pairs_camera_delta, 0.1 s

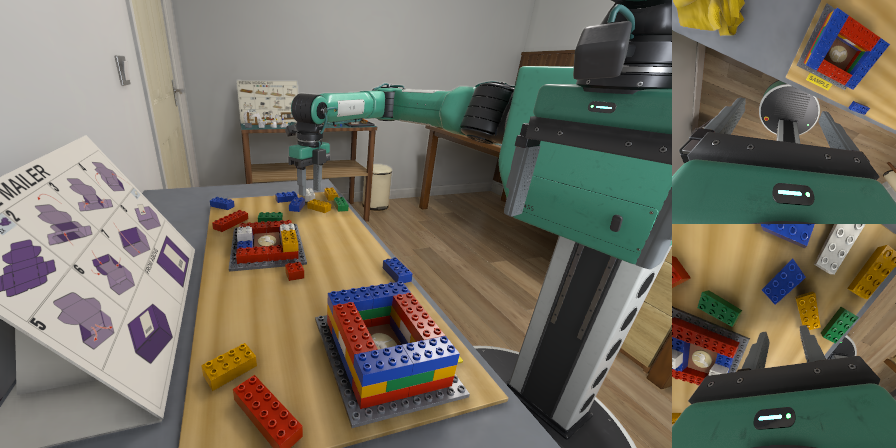R -72 -98 926, -3 91 42, 65 -30 70, 46. L 226 0 319, -2 91 42, -51 -37 77, 110. Base. Camera 389, 3 -91 -42

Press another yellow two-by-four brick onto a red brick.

R: position x=+19 y=+4 z=+34 rotation rx=+0.4 ry=-5.5 rz=-2.5 | L: position x=+0 y=+0 z=+0 | base forward=+0 left=+0 turn_left=+0.0
